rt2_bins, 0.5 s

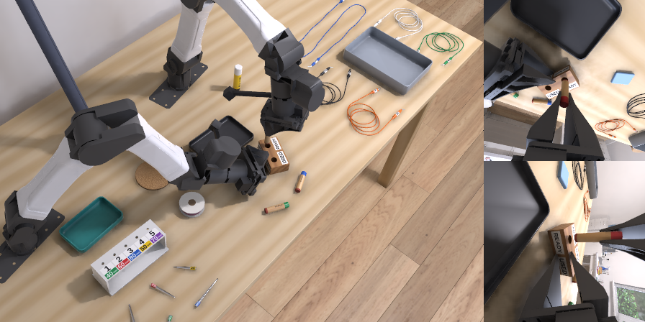R 390 189 24, 53 74 -41, 25 33 91, 23. L 381 223 88, 17 2 -99, -14 99 0, 13. Camera 718 -614 1159, -26 54 -80, 85 52 7

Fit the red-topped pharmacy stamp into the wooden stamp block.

0 128 128 128 128 128 128 178 131 128 124 128 128 127 246
